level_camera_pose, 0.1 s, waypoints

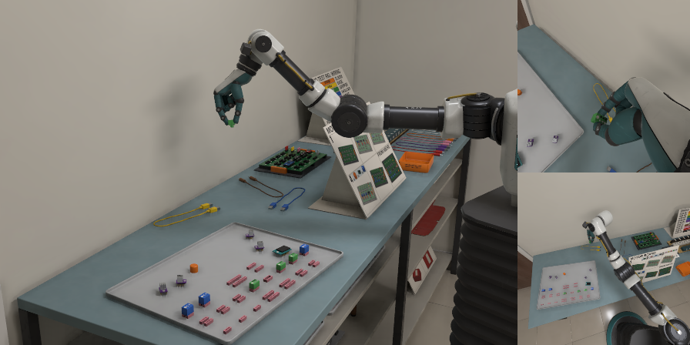R -76 404 1677, 13 95 -29, -97 18 18, 2, tips 15 35 124, 17 58 125, 7 45 62, -10 43 55, -22 42 50. Base. Camera 722, 0 31 95, 100 0 0
R481601669513595471403518518002t500500500i500500500m500500500r500500500l500500500 B500500500

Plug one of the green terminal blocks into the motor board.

R482599673512594468403518515000t503514495i502486495l501499501 B500501500
